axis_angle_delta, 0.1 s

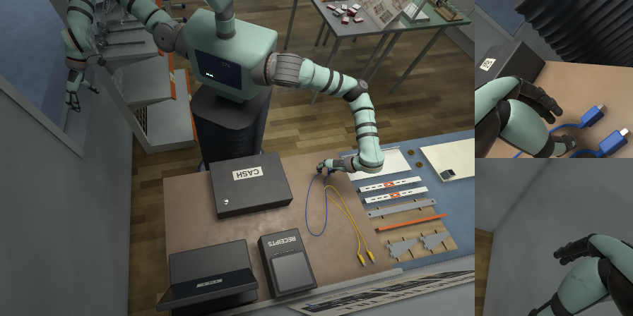R 412 -391 283, 0 0 -100, 100 0 0, 81, tips 13 -10 103, 18 89 104, 3 90 105. L 148 529 56, -7 -2 -100, -21 98 0, 27, tips 13 -19 104, 17 -59 105, 3 -59 105. Base. Camera 714 367 926, -45 -20 -87, -44 90 2

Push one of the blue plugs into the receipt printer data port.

left position: -0.5 -0.3 -0.4; gripper: 2.7; thumb: 0.0 0.0 0.0; middle: 0.0 0.0 -0.1
